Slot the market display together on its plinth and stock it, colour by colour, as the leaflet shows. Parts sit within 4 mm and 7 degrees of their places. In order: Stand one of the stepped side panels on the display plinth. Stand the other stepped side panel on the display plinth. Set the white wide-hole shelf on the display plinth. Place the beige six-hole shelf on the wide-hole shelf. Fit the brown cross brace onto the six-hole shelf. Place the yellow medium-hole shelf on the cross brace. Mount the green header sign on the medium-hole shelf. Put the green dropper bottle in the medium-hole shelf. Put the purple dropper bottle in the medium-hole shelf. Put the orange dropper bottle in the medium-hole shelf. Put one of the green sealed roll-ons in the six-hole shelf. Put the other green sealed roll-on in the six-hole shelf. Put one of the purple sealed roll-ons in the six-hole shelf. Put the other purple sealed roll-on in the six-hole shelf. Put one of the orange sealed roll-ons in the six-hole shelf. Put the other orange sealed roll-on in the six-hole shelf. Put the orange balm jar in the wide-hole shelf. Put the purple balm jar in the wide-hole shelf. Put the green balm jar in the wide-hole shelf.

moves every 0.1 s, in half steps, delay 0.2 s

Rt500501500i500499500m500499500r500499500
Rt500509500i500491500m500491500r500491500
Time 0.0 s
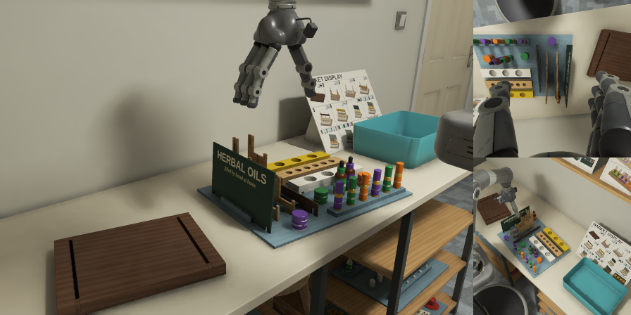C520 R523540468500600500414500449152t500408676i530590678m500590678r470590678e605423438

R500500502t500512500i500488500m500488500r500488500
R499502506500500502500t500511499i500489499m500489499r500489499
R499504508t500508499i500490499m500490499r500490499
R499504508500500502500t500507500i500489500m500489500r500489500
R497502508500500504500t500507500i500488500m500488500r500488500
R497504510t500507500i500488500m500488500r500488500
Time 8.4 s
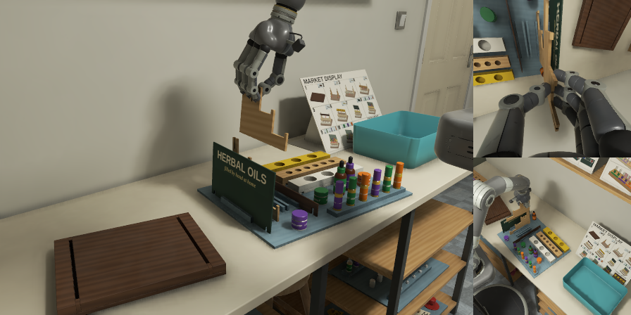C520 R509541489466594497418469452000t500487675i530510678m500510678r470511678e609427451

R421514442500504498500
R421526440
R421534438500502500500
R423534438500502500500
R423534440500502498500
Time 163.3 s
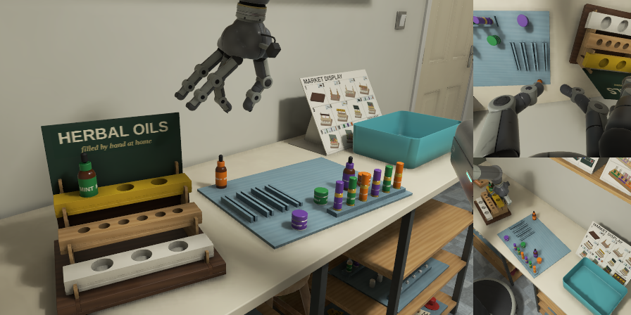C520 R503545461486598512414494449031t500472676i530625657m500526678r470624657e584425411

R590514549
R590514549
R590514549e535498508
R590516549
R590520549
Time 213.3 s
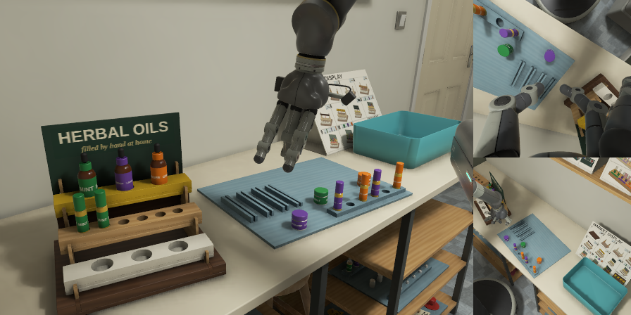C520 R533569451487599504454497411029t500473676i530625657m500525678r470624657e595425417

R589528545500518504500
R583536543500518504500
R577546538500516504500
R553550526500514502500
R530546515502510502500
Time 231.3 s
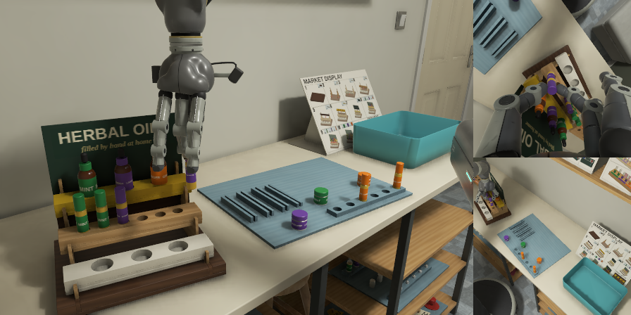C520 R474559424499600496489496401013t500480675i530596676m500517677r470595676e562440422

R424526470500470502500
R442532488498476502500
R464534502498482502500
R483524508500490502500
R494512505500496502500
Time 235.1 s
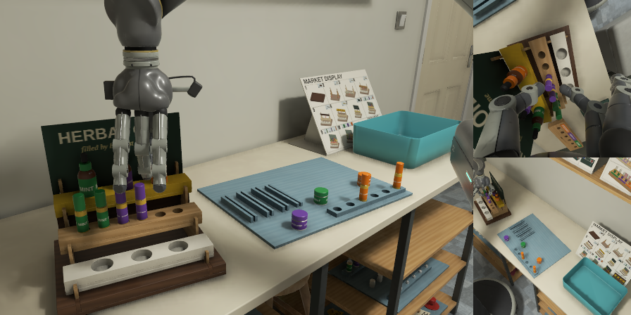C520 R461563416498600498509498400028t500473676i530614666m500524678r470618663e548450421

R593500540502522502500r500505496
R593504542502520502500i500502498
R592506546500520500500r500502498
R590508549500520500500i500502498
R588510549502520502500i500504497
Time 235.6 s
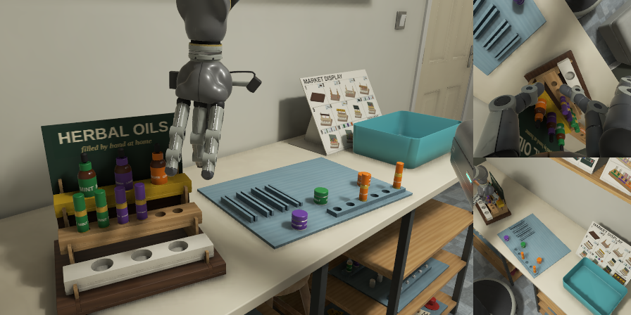C520 R486562426495600501488500401028t500473676i530623659m500525678r470624657e567436420

R590510547502520502500
R590510547500520502500i500502498
R590510547500518502500
R588510549502518502500
R588510549502520502500
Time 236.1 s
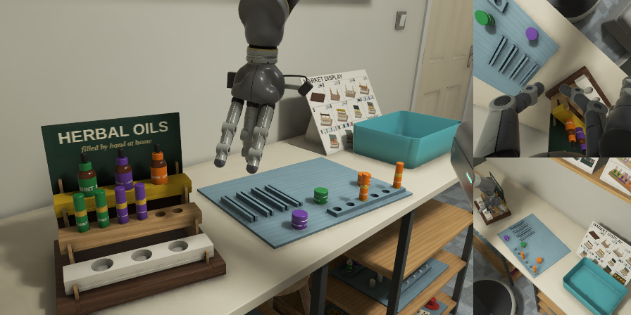C520 R511564440493600503469500405028t500473676i530625657m500525678r470625657e583428417

R590510547500520502500
R590510547500520502500
R590510549502520502500
R588510549502518502500
R590510547500518504500
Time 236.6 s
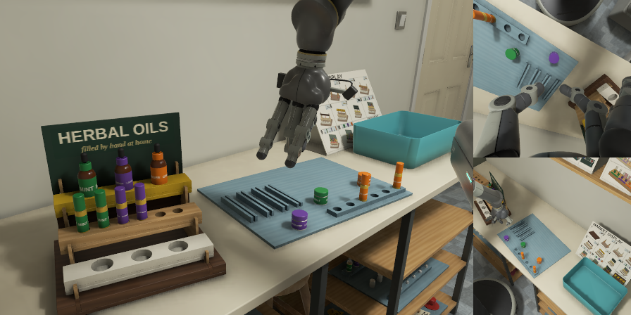C520 R535567453491599505451500413028t500473676i530625657m500525678r470625657e595424415

R590510547500520504500
R590512549502520502500
R588518547502520502500
R585522545500522504500
R585526545500522504500
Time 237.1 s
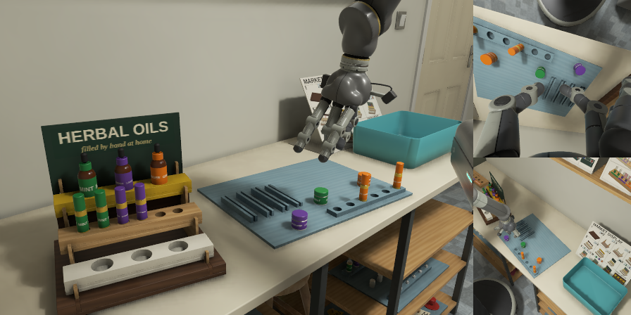C520 R560571467489599508436499423029t500473676i530625657m500525678r470625657e605423415

R581538543500522504500
R568546537500524504500
R547548525500520504500
R528544513502514502500
R511530505
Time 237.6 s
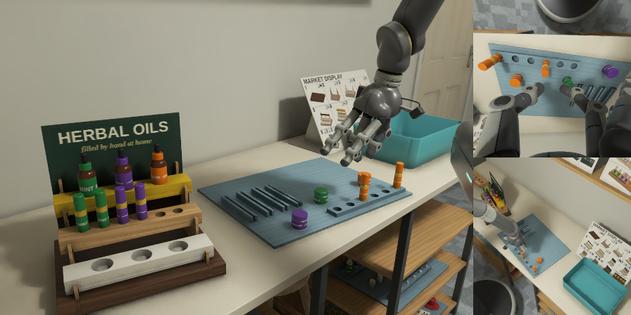C520 R581581478486598510421495439029t500473676i530625657m500525678r470625657e615428424

R500516500502502500500
hold
hold
R500500500500500500500
hold
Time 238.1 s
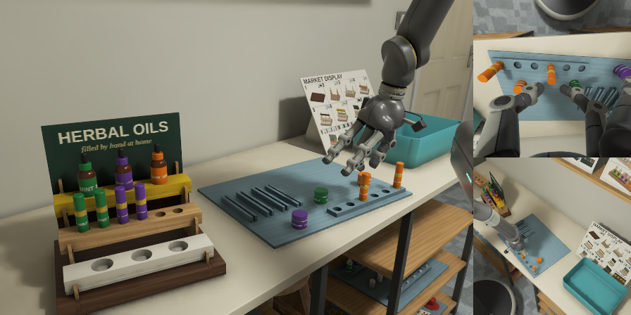C520 R583587479486598512418495443029t500473676i530625657m500525678r470625657e616432430

R500502500
R500512500
R500524498
R500530500
R500528500
R500520500
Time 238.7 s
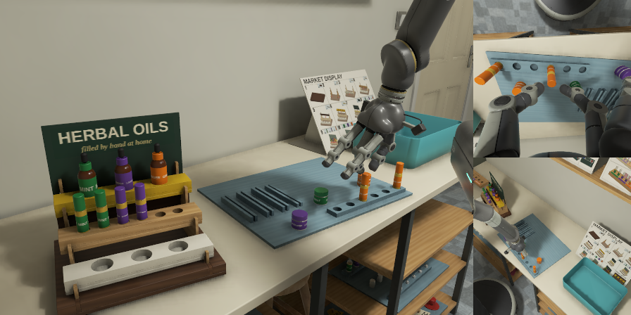C520 R583589479486598512418495443029t500473676i530625657m500525678r470625657e615433433

R500512500
hold
hold
hold
Rt500505500m500496500
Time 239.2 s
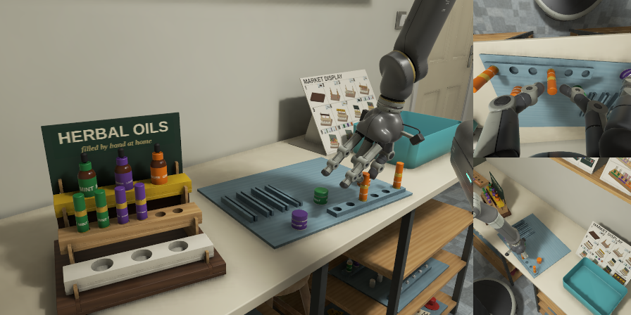C520 R583594479486598512418495443029t500473676i530625657m500525678r470625657e614436437

hold
Rm500496500
Rt500505500m500496500
Rt500504500m500496500
Rt500504500m500496500
Rt500501500m500499500
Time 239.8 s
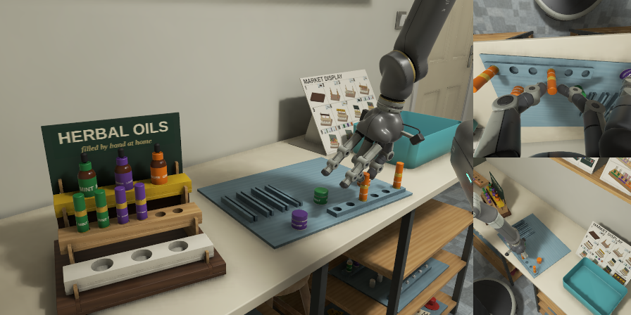C520 R583594479486598512418495443018t500478676i530625657m500520678r470625657e614436437

Rt500504498i500497502m500493497r500497502
Rt500508497i500493506m500486495r500493506
Rt500511496i500493506m500483493r500493506
R500492500i500492506r500492506
R500478500t500511496i500492506m500484494r500492506
R496462496500498500500i500492506r500492506
R487446491500494500500i500492505r500492505
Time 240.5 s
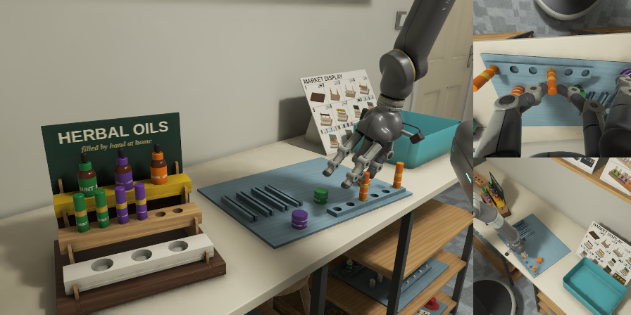C520 R583593479486598512418495443014t500480675i530616664m500518677r470616664e614436436

R468438481500490500500i500492505r500492505
R442440470498486500500i500492505r500492505
R423450460498486500500i500492505r500492505
R413460455500486500500i500492504r500492504
R408470452500486500500
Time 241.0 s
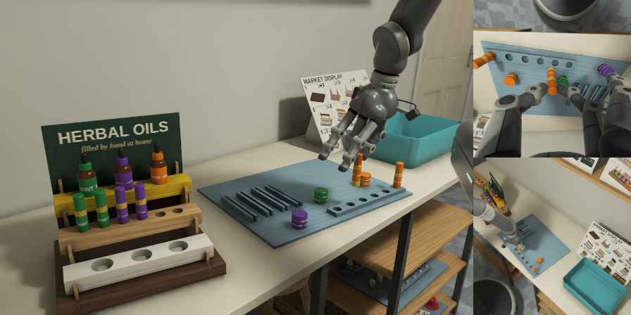C520 R574578474485598510423495436014t500481675i530604672m500518677r470604672e614428424

R406478450498486500500
R406484452498488500500i500496501r500496501
R406486452498488500500
R404488450500488500500
R404488450500488500500
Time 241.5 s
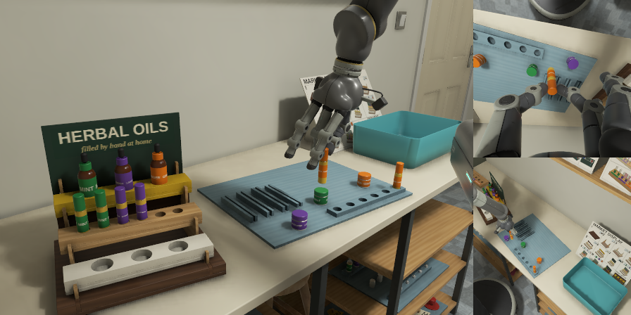C520 R551571462484598509431495428014t500481675i530597675m500518677r470597675e603423415

R406488452500488502500
R406488452498488502500
R406488450498488502500
R406490450500488502500
R406488450500488500500
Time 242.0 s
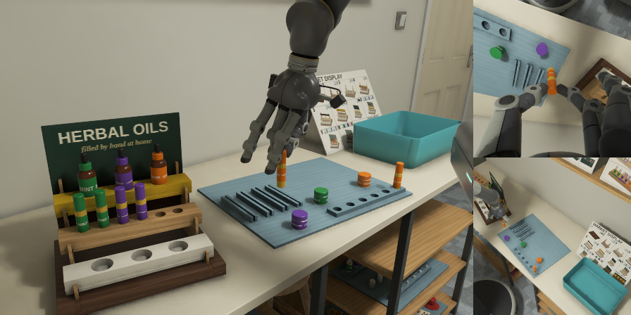C520 R522568447484598506440495420014t500481675i530594676m500518677r470594676e591424413

R406488450500486500500
R406488452500488502500
R406488452498488502500
R406490452500488502500
R404494454500488502500
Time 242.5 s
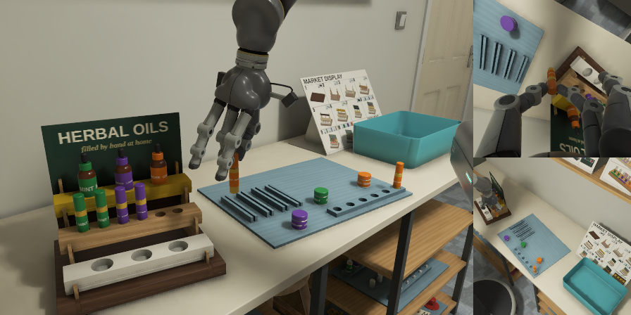C520 R496565433483598505450495413014t500481675i530594676m500518677r470594676e578427413

R403498456500486502500
R403502460500486502500
R416510471500488502500
R434518487500488502500
R460520498500492502500
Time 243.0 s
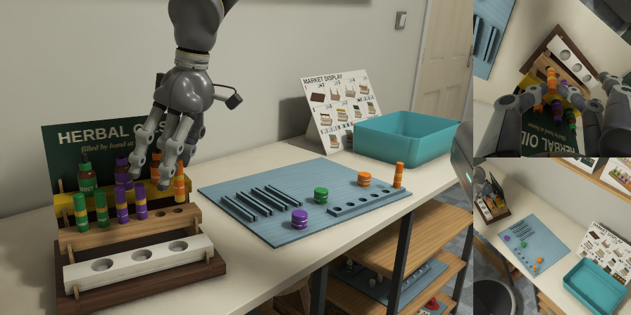C520 R469564420482598502462495408014t500481675i530594676m500518677r470594676e562436414

R482516502500496502500
R496510502
hold
hold
hold
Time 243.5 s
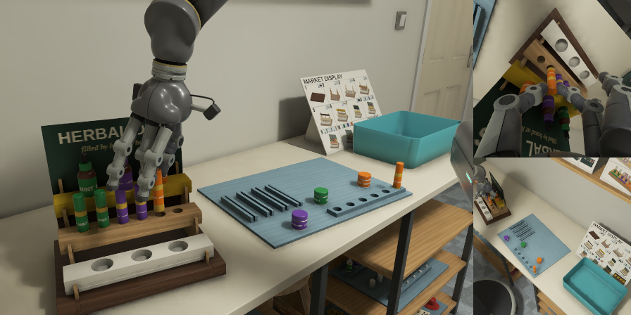C520 R462568420482598502466495406014t500481675i530594676m500518677r470594676e554442416

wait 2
R500502500
R500504502
R502508502
R502510502
R500510500
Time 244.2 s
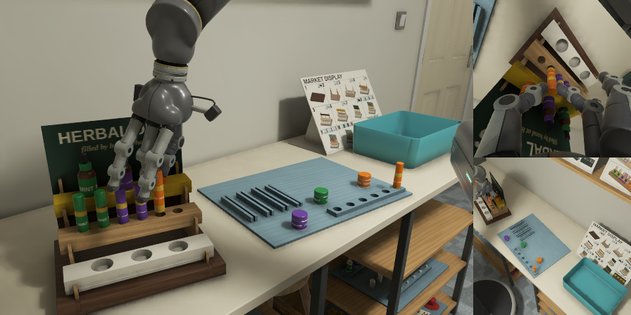C520 R462569420481598502466495406014t500481675i530594676m500518677r470594676e554442417

R500510500
R500512500
R500512500
R500508500
R500506500
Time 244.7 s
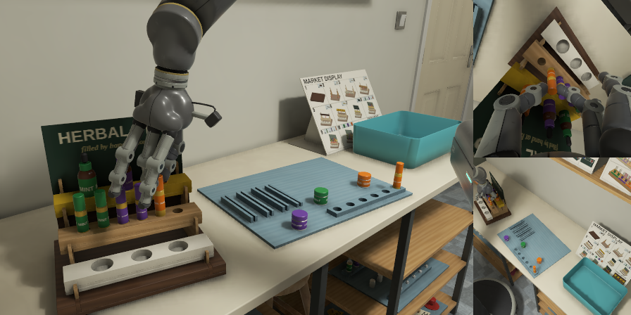C520 R462572420481598502466495406014t500481675i530594676m500518677r470594676e553444417

R500506500
R500508500
hold
hold
Rt500510496m500485494
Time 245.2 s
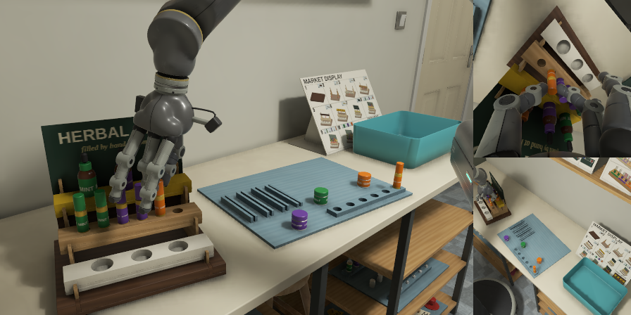C520 R462574420481598502466495406014t500481675i530594676m500518677r470594676e552445418

Rt500504499m500493498
R500498500t500499500m500501500
R500494500t500498500m500502500
R500484500t500497500m500503500
R500472500t500496500m500503500e514490502
R504464504500502500500t500495500i500511495m500504500r500511495
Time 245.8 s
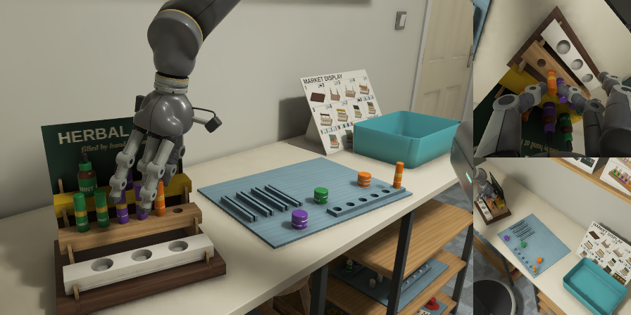C520 R462574420481598502466495406018t500479676i530594676m500520678r470594676e552444417

R513464513500504500500i500520489m500504500r500520489
R533472527500508500500t500497500i500518490r500518490
R555480544500512498500i500516490r500516489
R571488559498514498500i500512492r500512491
R579494564498516498500i500510492r500510493
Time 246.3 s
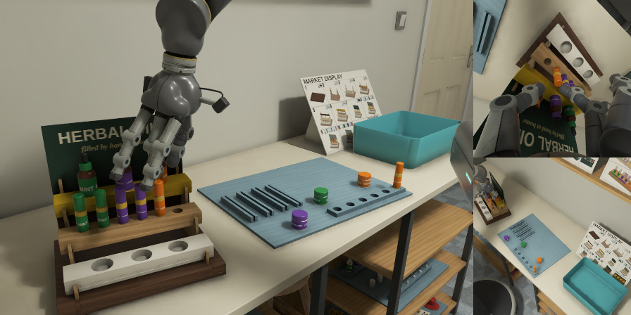C520 R465565423481598503463495407027t500474676i530610668m500524678r470610668e558439417

R582498566500514498500i500506495r500506495
R582500566500514498500r500504497
R582502568500514498500i500502498
R582504568500514498500r500504496
R582506566500514498500r500502498
